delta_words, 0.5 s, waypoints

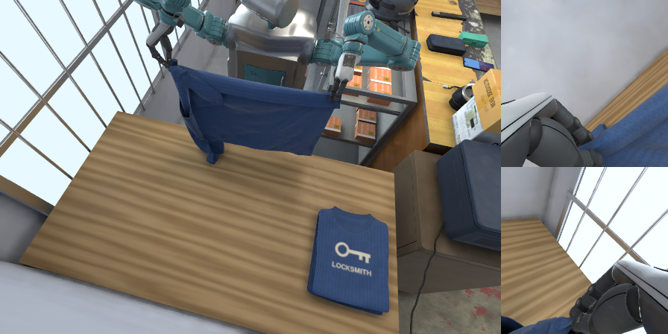R -268 631 764, 17 97 -18, -98 15 -13, 0, tips 12 40 125, 22 48 125, 1 51 124. L 302 632 625, -5 97 -25, 23 25 94, 2, tips 17 -33 125, 21 -50 126, 7 -50 125. Base. Camera 1045, 4 87 49, 100 -4 0

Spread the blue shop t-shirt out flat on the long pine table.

R left 2 up 2 away 12 tipaway 1 cw 13 tipright 5t509540477i495474485m503489494 L right 1 up 3 away 11 tipaway 0 close 2t504457477i497528485m498513493 B500500500
